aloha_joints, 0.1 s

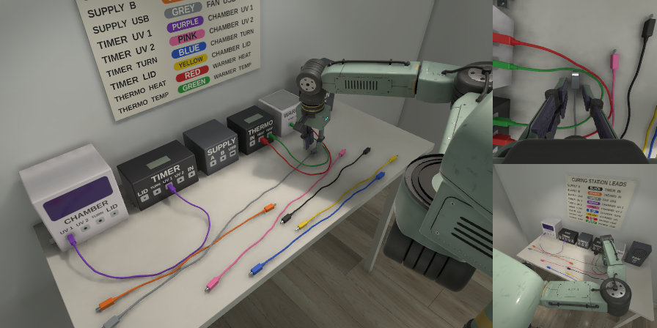R joints 78 103 -96 102 90 -84 104, 684 -284 40, 4 -21 -98, -98 -17 0, 26. Torso joints 592. Base. Camera 156 394 647, 61 -48 -63, -63 -77 -3
[1.368, 1.799, -1.681, 1.785, 1.566, -1.464, 1.812, 0.22, 0.592, 0.000, 0.000, 0.000]

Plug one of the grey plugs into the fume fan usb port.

[1.361, 1.790, -1.714, 1.791, 1.550, -1.438, 1.830, 0.22, 0.592, 0.000, 0.000, 0.000]
